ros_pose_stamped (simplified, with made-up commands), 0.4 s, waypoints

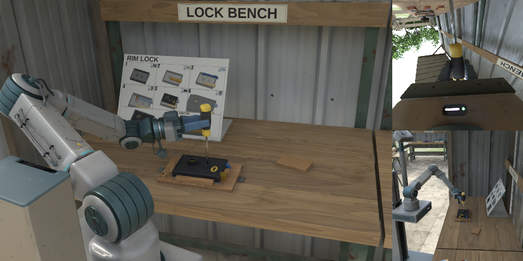R 556 73 192, 59 -80 11, 81 59 -1, 33. Base. Camera -497 -519 754, 77 46 -44, 49 -87 -5
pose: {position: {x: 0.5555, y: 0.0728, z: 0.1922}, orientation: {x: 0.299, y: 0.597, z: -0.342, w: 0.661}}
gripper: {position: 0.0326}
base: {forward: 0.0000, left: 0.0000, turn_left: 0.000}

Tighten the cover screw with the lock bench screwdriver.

pose: {position: {x: 0.5559, y: 0.0732, z: 0.1876}, orientation: {x: 0.327, y: 0.583, z: -0.371, w: 0.645}}
gripper: {position: 0.0226}
